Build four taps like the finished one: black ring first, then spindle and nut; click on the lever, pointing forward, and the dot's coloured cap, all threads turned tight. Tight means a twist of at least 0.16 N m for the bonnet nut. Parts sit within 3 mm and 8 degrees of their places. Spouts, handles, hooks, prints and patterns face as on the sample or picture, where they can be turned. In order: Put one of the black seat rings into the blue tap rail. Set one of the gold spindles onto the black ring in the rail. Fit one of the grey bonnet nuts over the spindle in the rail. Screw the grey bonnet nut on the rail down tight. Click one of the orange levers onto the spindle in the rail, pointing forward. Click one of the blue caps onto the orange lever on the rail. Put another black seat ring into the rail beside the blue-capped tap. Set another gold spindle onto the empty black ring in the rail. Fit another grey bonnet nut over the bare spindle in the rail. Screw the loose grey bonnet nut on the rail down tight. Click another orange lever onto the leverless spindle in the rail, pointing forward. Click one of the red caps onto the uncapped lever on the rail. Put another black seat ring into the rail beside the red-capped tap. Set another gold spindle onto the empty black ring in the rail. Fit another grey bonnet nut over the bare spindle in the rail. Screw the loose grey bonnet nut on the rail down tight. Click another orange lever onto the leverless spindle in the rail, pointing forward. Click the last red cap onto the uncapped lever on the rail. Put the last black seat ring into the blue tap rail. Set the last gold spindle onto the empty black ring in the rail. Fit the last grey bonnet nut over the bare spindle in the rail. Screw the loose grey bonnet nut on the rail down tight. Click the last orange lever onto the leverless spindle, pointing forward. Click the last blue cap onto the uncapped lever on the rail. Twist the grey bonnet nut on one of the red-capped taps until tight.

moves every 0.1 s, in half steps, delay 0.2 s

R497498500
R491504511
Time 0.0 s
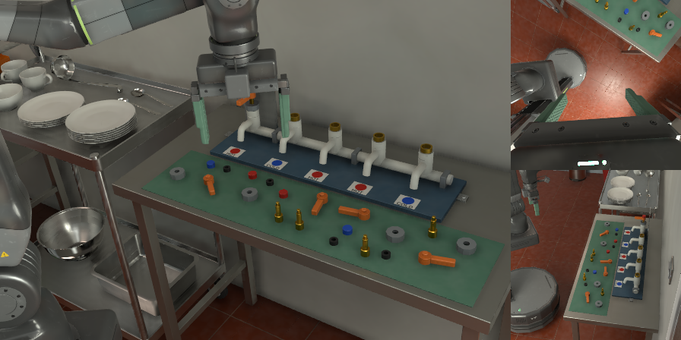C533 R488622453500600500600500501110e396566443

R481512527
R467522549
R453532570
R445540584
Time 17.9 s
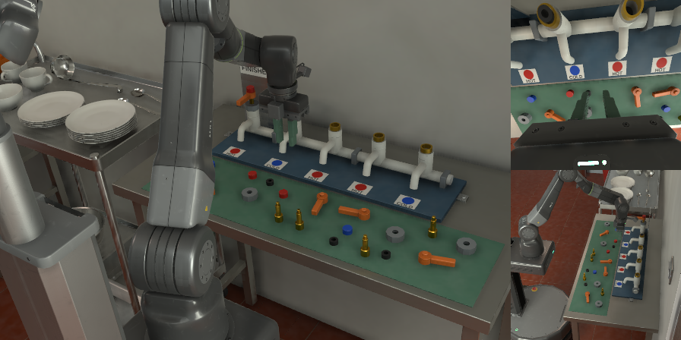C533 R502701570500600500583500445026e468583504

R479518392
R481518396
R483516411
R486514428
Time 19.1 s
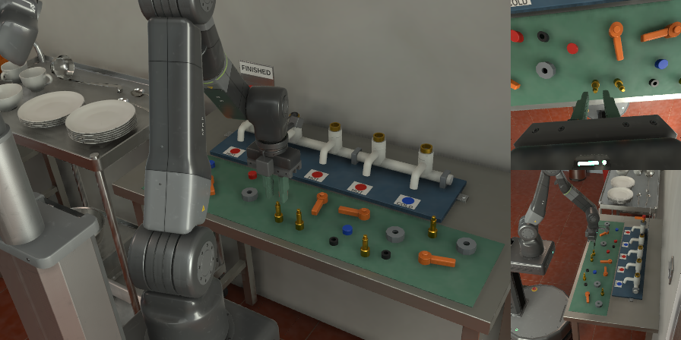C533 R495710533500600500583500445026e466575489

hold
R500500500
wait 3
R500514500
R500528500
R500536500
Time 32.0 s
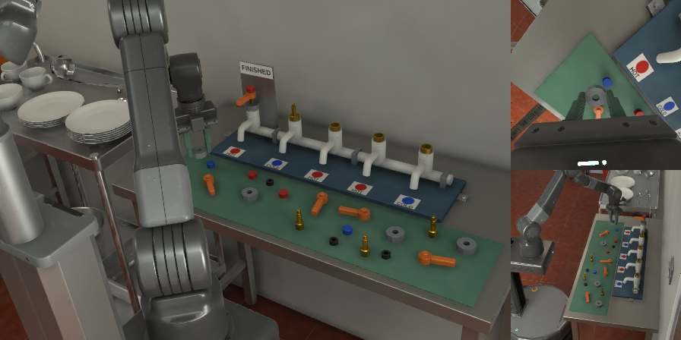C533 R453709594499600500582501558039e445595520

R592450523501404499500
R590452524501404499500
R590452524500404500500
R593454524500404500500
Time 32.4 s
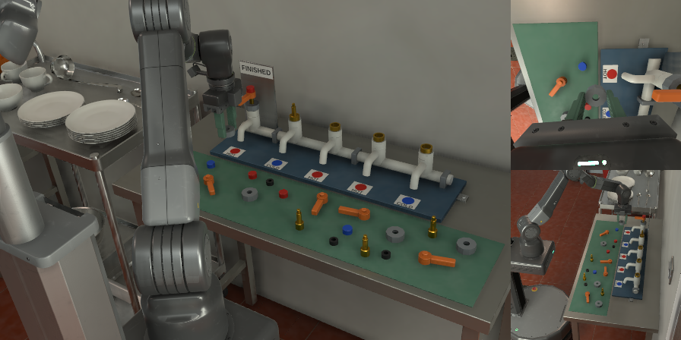C533 R470699599500600500534500594039e455595521

R596458524500404500500
R597466523500404500500
R596474524503408500500
R582484521503422500500
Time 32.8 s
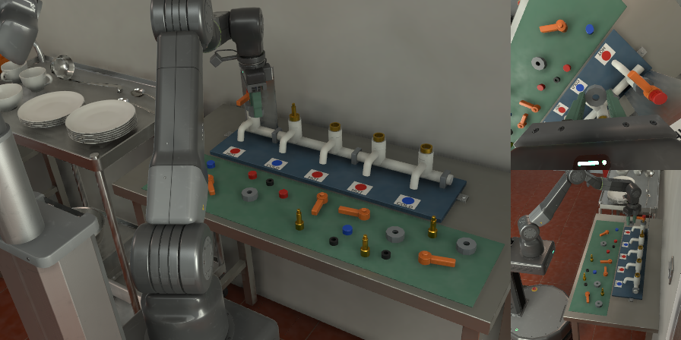C533 R493689606500600499456501590039e464600524

R563490517500440500500
R542496509500464500500
R528500506501484499500
R516502502
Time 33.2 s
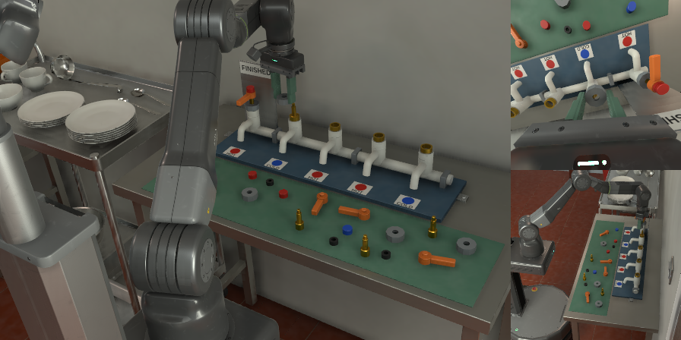C533 R506687610500600499423501564039e471606528

R507504499
R503504497500500500500
hold
hold
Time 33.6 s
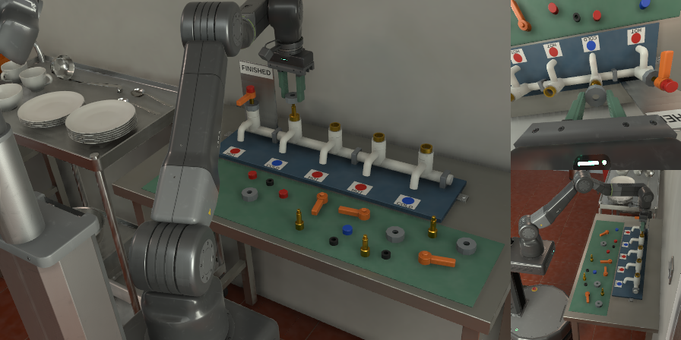C533 R509688611500600500420501561039e472607529

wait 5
R499512499
R499528499
R501534499
R501526499
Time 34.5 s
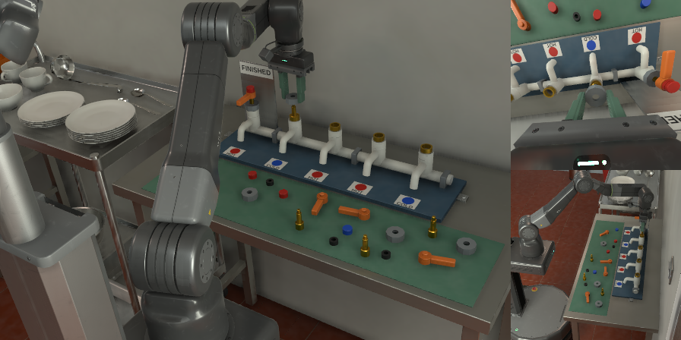C533 R509692611500600500420501560039e472608530

R500524497
R500526497
R500524497
R500516497
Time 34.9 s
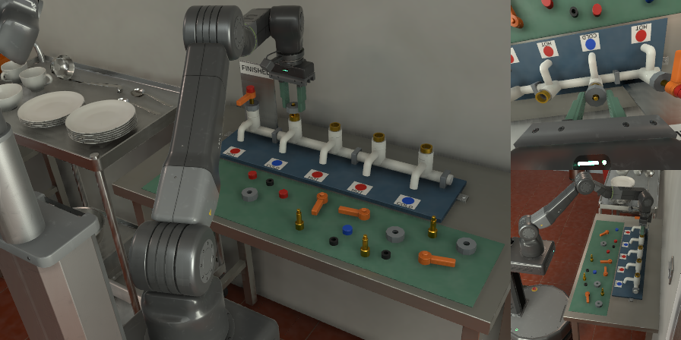C533 R509698611500600500420501561039e473610531

R500506497
hold
hold
R500502497500538500500
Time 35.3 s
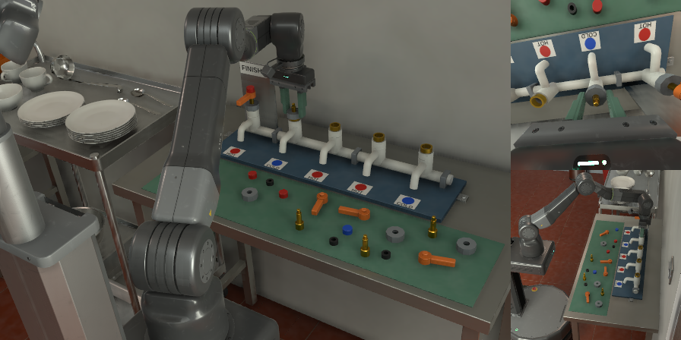C533 R509700611500600500420500561039e473610531

R500502497500580500500
R500502497500606500500
R500502497500616500500
R500502497500620500500
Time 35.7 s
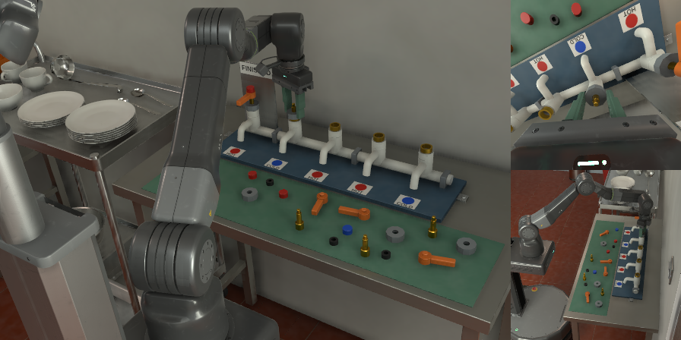C533 R509700611500600500457500590039e473610531

R499502496500622500500
R499502496500622500500
R499502496500622500500
R499502499500622500500
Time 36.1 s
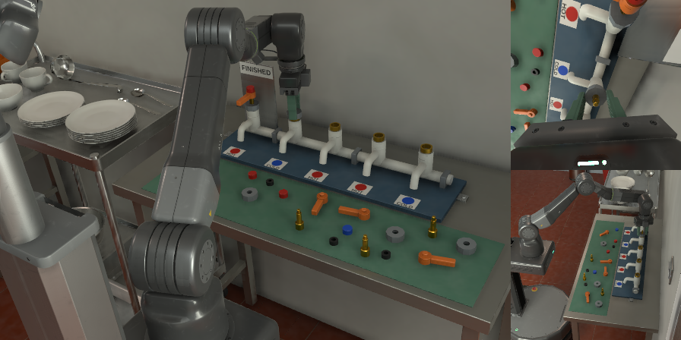C533 R509700611500600500552500586039e473610531

R499502499500622500500
R499502499500622500500
R499502499500622500500
R499502499500622500500
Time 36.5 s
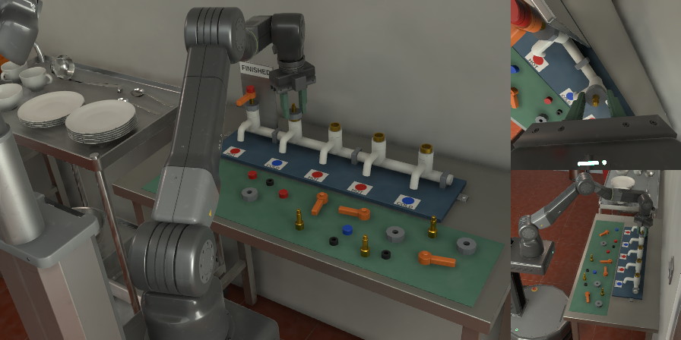C533 R509700611500600500597500525039e473610531

R499502499500622500500
R499502499500622500500
R499502499500622500500
R499502499500622500500
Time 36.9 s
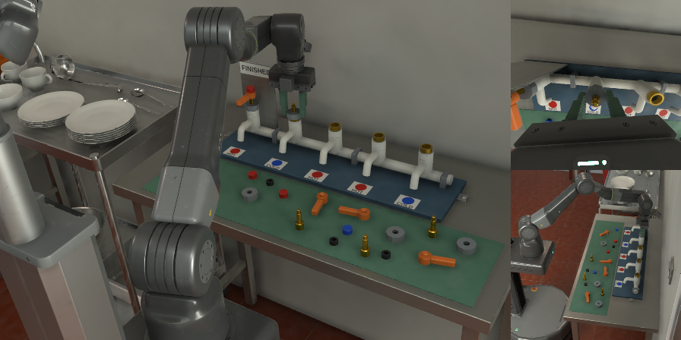C533 R509700611500600500581500441039e473610531

R501502499500622500500
R501502499500622500500
R501502499500622500500
R501502499500622500500
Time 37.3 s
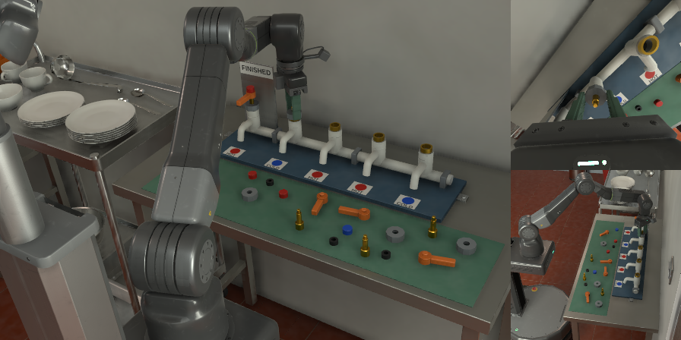C533 R509700611500600501505501400039e473610531

R500502497500622500500
R500502497500622500500
R500502497500620500500
R500502497499614501500
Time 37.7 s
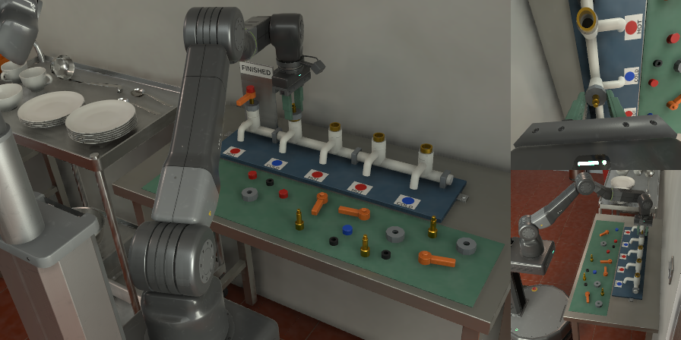C533 R509700611501600500426501433039e473610531

R500502497499602501513
R500502497500570500500
R500502497500536500500
R500502497499514501500
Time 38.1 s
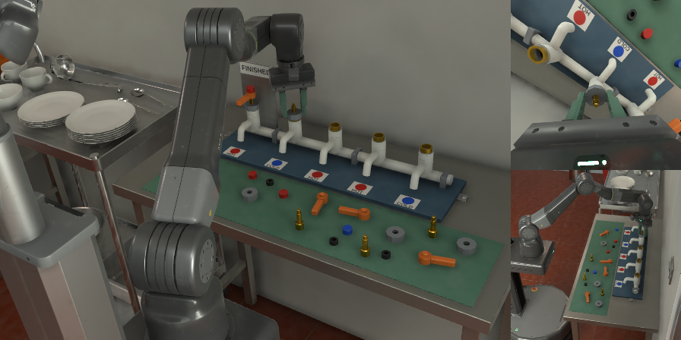C533 R509700611501600500400501496039e473610531

hold
R500502497500502500500
hold
hold
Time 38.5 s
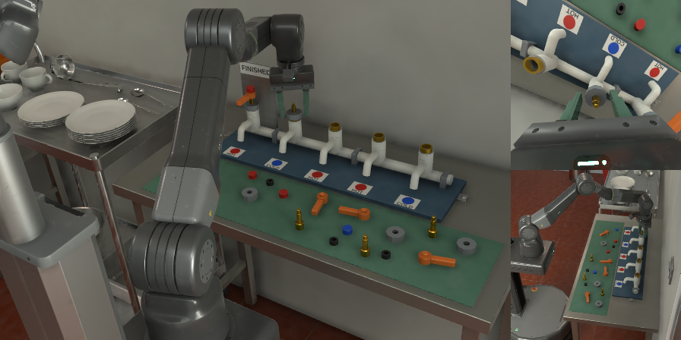C533 R509701611500600499400500502052e473611532

R500496497
hold
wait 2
R500496497500460500500
R500496497500420500500
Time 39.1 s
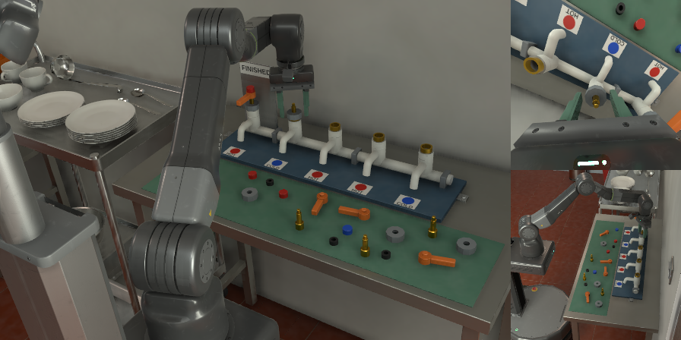C533 R509700611500600500400500502052e473610532

R500496497501396501500
R500498497501386501500
R501498496500380500500
R500498497500380500500
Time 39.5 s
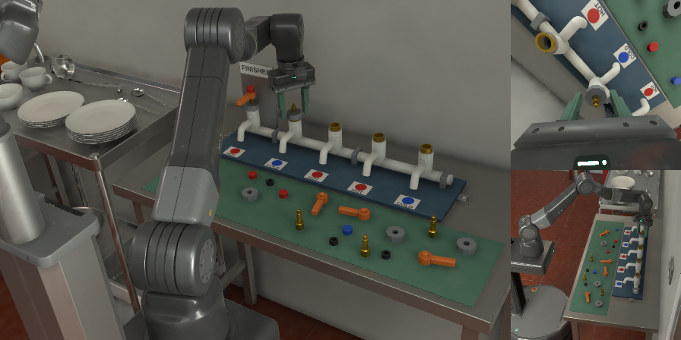C533 R509700611500600500415500447052e473610531

R500498497500380500500
R500498497500380500500
R500500497500380500500
R500500497500380500500
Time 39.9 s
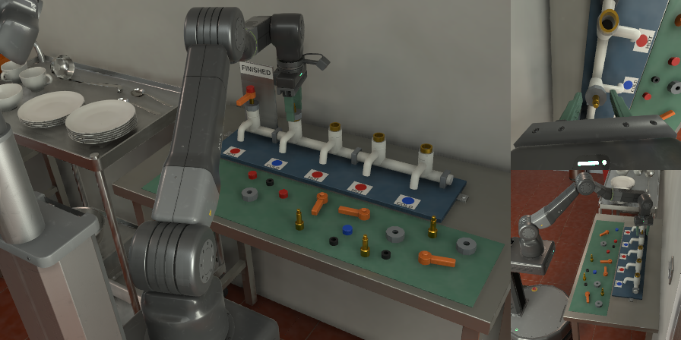C533 R509700611500600500499500400052e473610531

R500498497500380500500
R500498497500380500500
R500498497500380500500
R500498497500380500500
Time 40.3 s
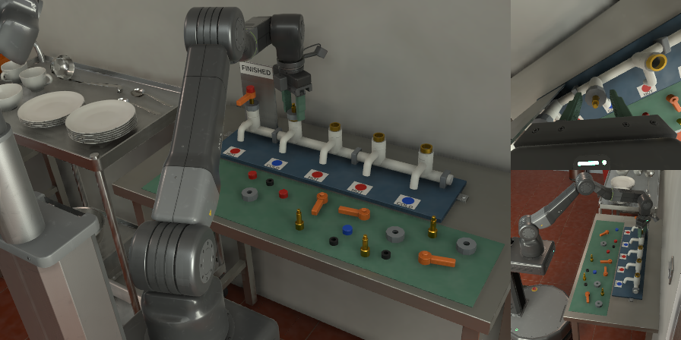C533 R509700611500600500569500428052e473610531

R500498497500380500500
R500498497500380500500
R499498499500380500500
R499498499500380500500
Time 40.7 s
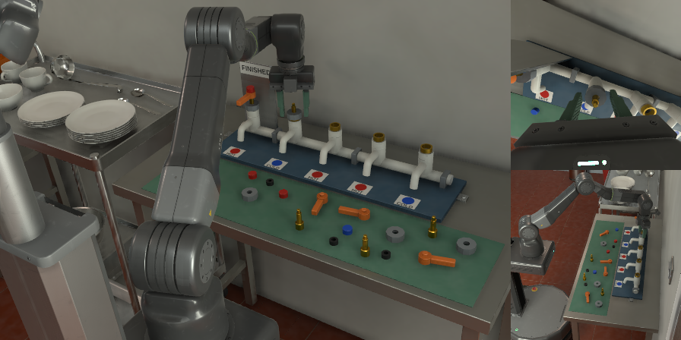C533 R509700611500600500600500507052e473610531

R500498497500380500500
R500498497500380500500
R501498499500380500500
R500498497500380500500
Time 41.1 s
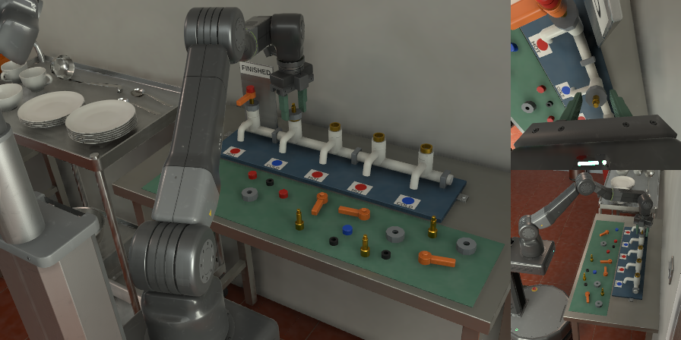C533 R509700611500600500549500587052e473610531

R500498497500380500500
R500498497501380501500
R500498497501386501500
R501498499500400500481
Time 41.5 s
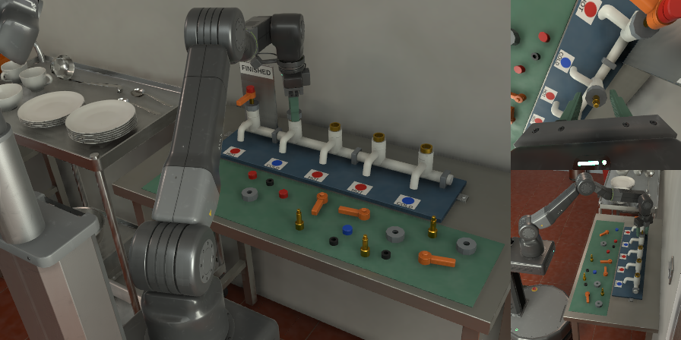C533 R509700611500600499474501596052e473610531

R501498499500432500500
R500498497500464500500
R500498497500486500500
hold
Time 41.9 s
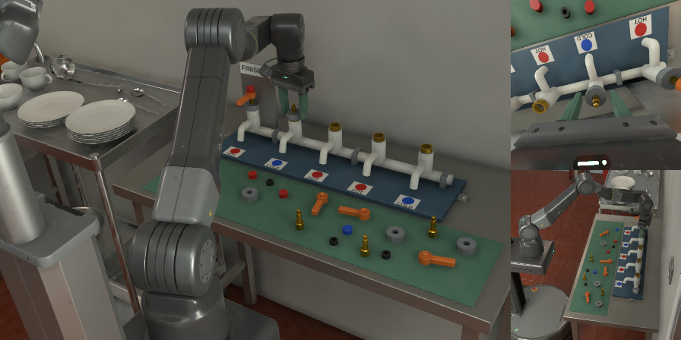C533 R509700611500600499423500563044e473610532

hold
hold
hold
R500498497500540500500
R500498497500580500500
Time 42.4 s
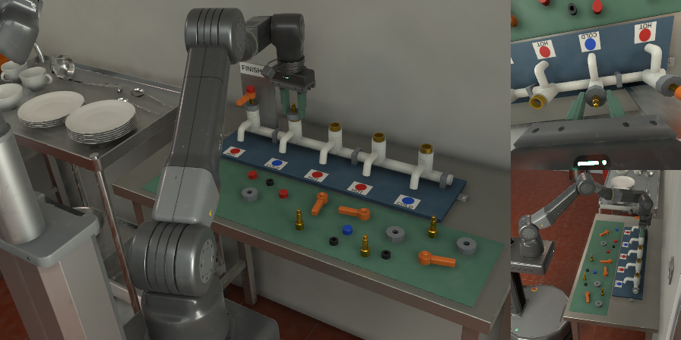C533 R509700611500600499420500560038e473611532

R500498497501604499500
R500498497501614499500
R500498497500620500500
R500498497500620500500
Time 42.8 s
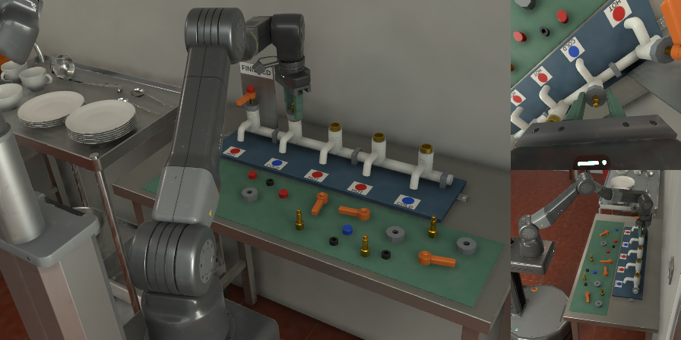C533 R509700611500600500478500597038e473610531

R500498497500620500500
R500496497500620500500
R500496497500622500500
R500496497500620500500
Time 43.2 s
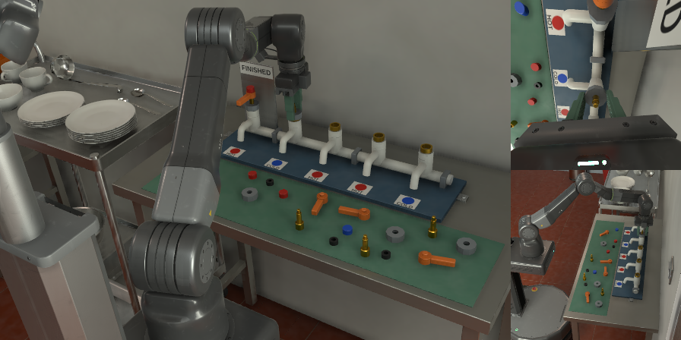C533 R509700611500600500561500579038e473610531

R500496497500620500500
R500496497500620500500
R500496497500620500500
R500496497500620500500
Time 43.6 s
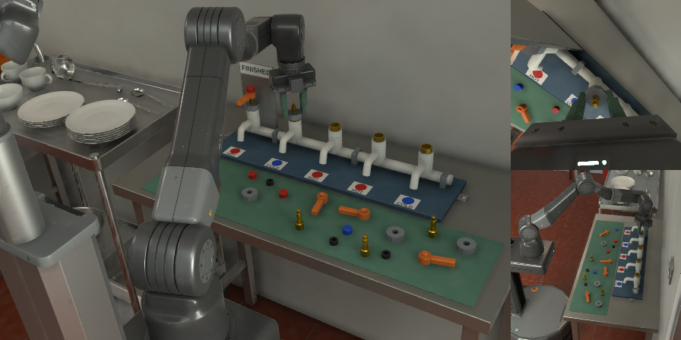C533 R509700611500600500600500503038e473610531

R500496497500622500500
R500496497500622500500
R500496497500620500500
R500496497500620500500
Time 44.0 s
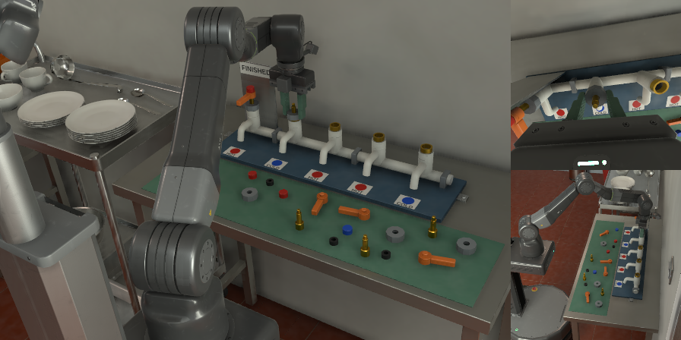C533 R509701611500600501565500424038e473610531

R500496497500620500500
R500496497500620500500
R500496497500620500500
R500496497500620500500
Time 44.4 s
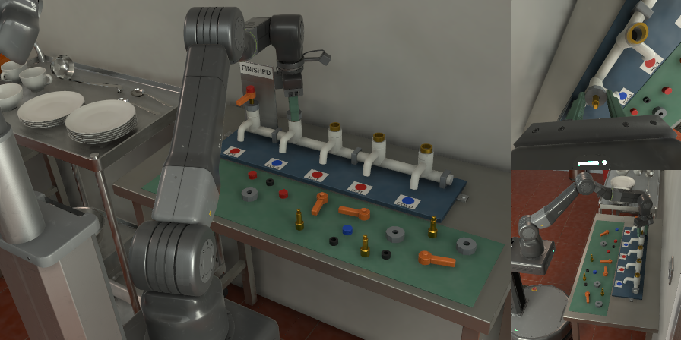C533 R509701611501600500483500401038e473610531

R500496497500620500500
R500496497500620500500
R500496497500614500500
R500496497500602500514
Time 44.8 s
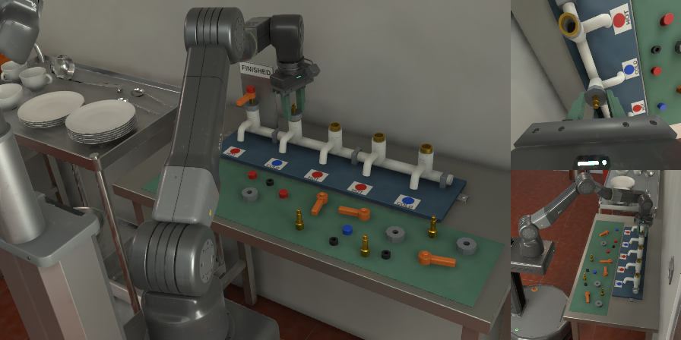C533 R509701611501600500413500450038e473610531

R500496497500568500500
R500496497500536500500
hold
R500496497500504500500
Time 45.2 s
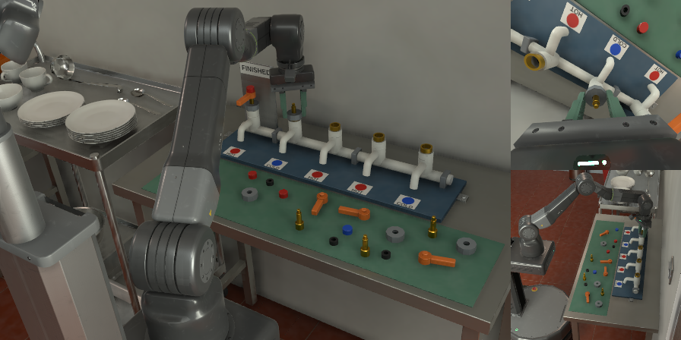C533 R509701611500600500400500502046e473610532

hold
hold
hold
hold
R500498497500460500500
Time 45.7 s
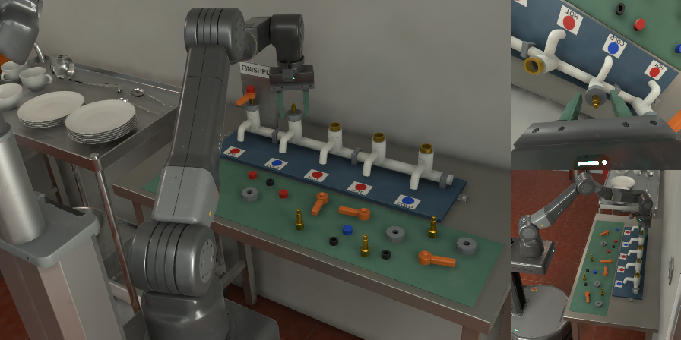C533 R509700611500600500400500503052e473610532

R500498497500420500500
R500498497501396501500
R500498497501386501500
R500498497500380500500
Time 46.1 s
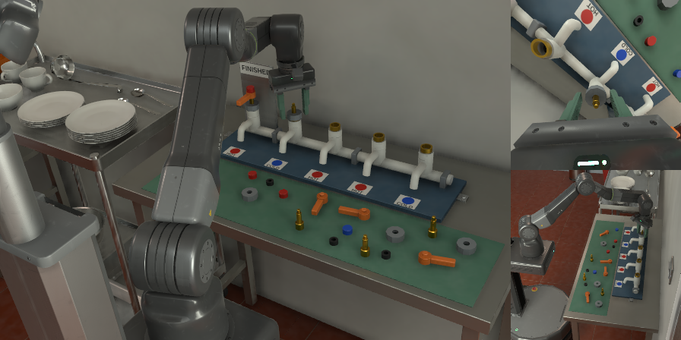C533 R509700611500600500410500456052e473610531

R500498497500380500500
R500498497500380500500
R500498497500380500500
R500498497500380500500
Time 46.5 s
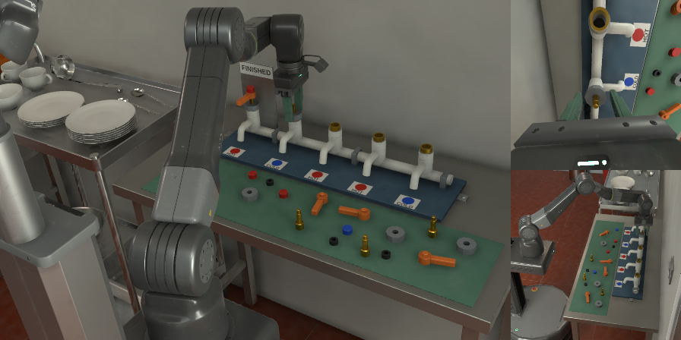C533 R509700611500600500488500401052e473610531

R500498497500380500500
R500498497500380500500
R500498497500380500500
R500498497500380500500
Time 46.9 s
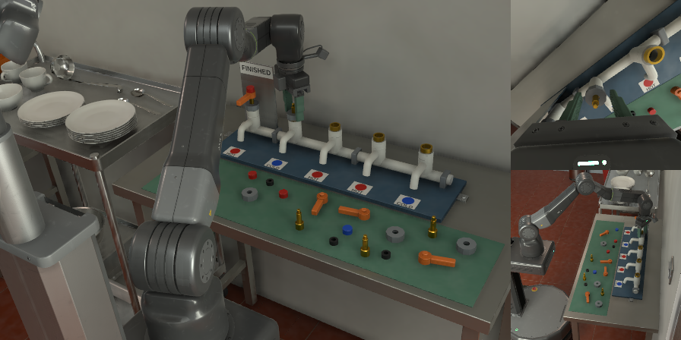C533 R509700611500600500569500427052e473610531

R500498497500380500500
R500498497500380500500
R500498497500380500500
R500498497500380500500
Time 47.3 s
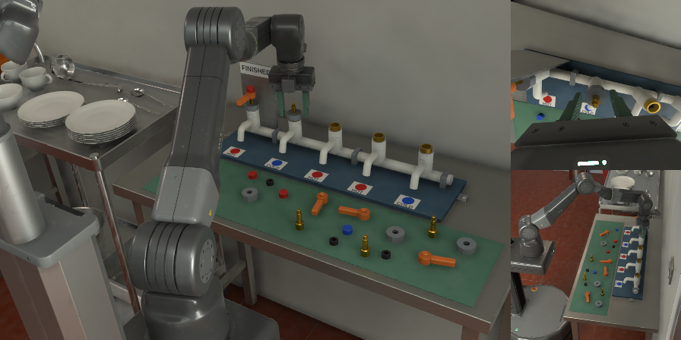C533 R509700611500600500600500507052e473610531

R501498499500380500500
R501498499500380500500
R500500497500380500500
R499498499500380500500
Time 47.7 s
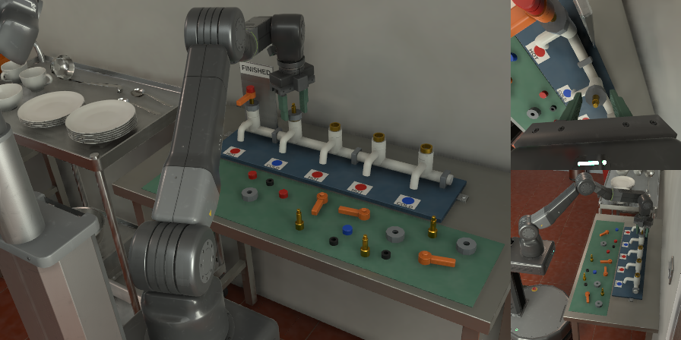C533 R509700611500600500567500575052e473610531

R499498499500380500500
R500498497500380500500
R500498497500380500500
R500496497501386501500
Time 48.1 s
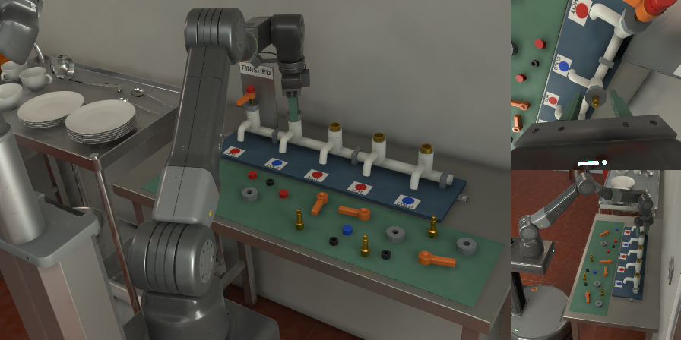C533 R509701611500600499485501599052e473611532

R500498497501400501481
R501498499500432500500
R501498499500464500500
hold
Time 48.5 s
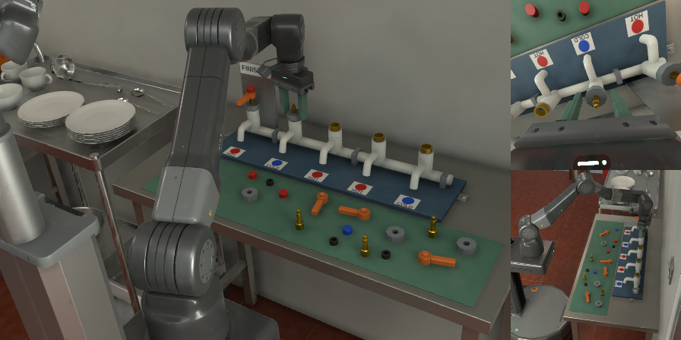C533 R509700611500600499424500565052e473611532

hold
hold
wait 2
R500498497500538500500
R500498497500580500500
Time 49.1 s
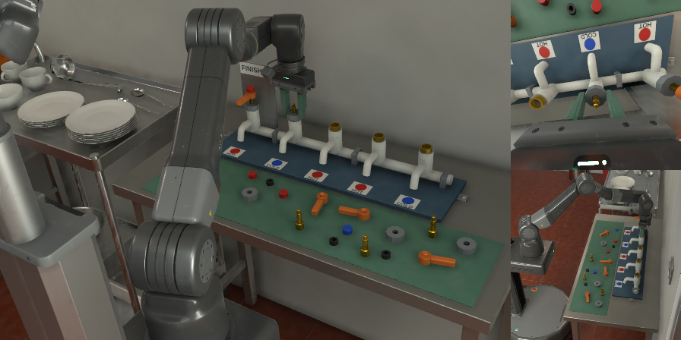C533 R509701611500600499421500561039e473611532

R500498497500604500500
R500498497500614500500
R500498497500620500500
R500498497499620499500
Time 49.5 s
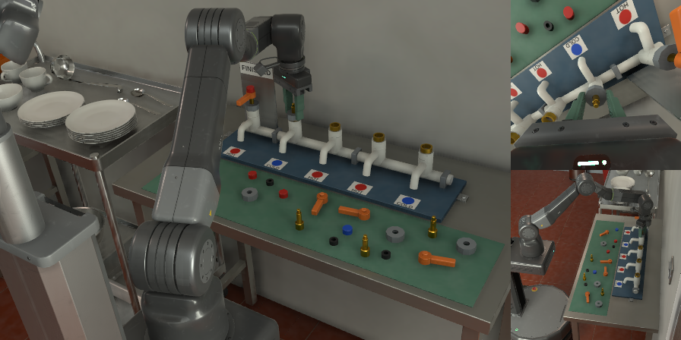C533 R509701611499600500468500595039e473611532

R500498497499620499500
R500498497500620500500
R500498497500620500500
R500498497500620500500
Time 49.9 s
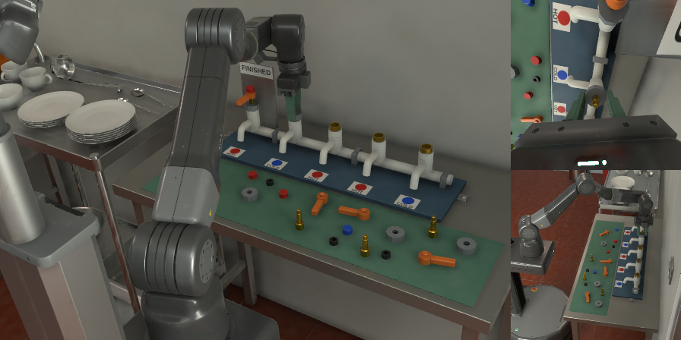C533 R509701611500600500562500579039e473610531

R500498497500620500500
R500498497500620500500
R500498497500620500500
R500498497500620500500
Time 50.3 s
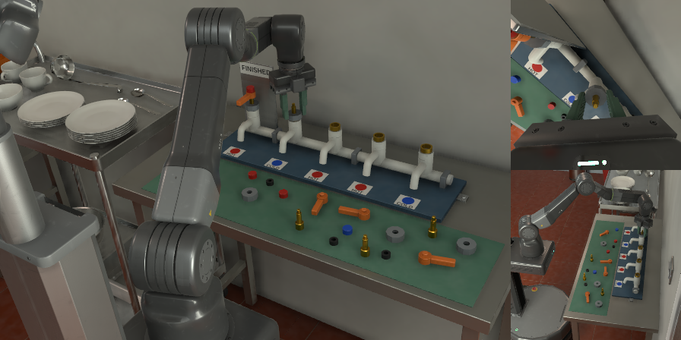C533 R509701611500600500600500503039e473610531

R501498499500620500500
R501498499500622500500
R501498499500622500500
R501498499500620500500
